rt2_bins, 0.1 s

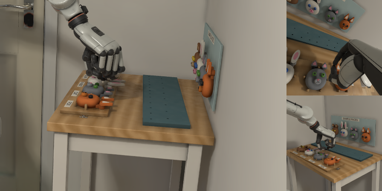R 495 -178 65, 6 6 -100, 73 -69 0, 0, tips 24 50 154, 26 80 156, 9 62 97, -14 58 86, -31 57 78. Base. Camera -7 -1598 460, 40 87 -28, 92 -39 8

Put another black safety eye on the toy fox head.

0 117 119 126 129 128 125 255 128 128 128 128 128 128 128 128 128 128 128 128 128 128 128 128 128 128
